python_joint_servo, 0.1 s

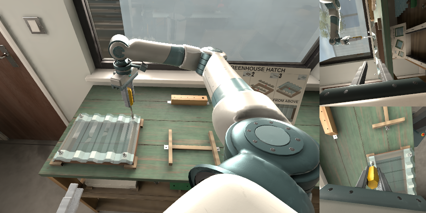R joints 75 53 -69 107 84 -101 30, 576 -325 170, 0 0 -100, -38 93 0, 28. L joints -12 32 -34 127 -138 7 -114, 440 29 68, 67 -74 1, 0 0 -100, 40. Torso joints 714. Base. Head -45 44. Camera 112 -59 643, 51 -51 -70, -71 -71 0
right.servo_j([1.314, 0.933, -1.206, 1.875, 1.472, -1.760, 0.518])
right.gripper.move(0.028)
left.servo_j([-0.215, 0.558, -0.598, 2.208, -2.400, 0.121, -1.996])
left.gripper.move(0.040)
torso.move(0.714)
base.move(0.000, 0.000, 0.000)
head.move(-0.786, 0.768)

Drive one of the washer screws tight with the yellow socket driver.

right.servo_j([1.322, 0.934, -1.218, 1.879, 1.469, -1.756, -0.097])
right.gripper.move(0.000)
